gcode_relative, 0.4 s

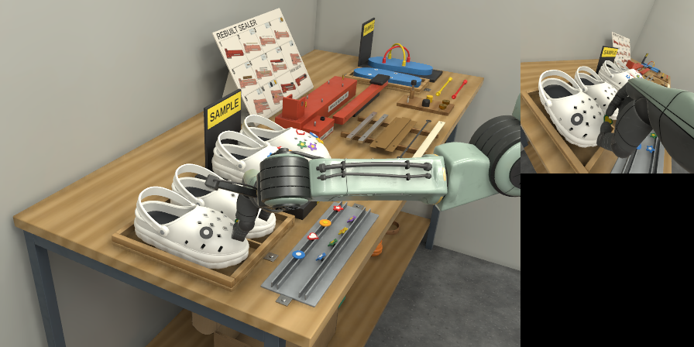R 619 285 70, 36 2 -93, 48 -86 17, 6, tips 23 36 129, 24 71 131, 8 53 80, -13 50 72. Base. Camera 76 963 644, 52 -71 -47, -80 -60 2

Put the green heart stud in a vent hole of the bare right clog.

G91 G1 X9.1 Y1.5 Z-3.3 A1.0 B-0.8 C-5.5 S0.0
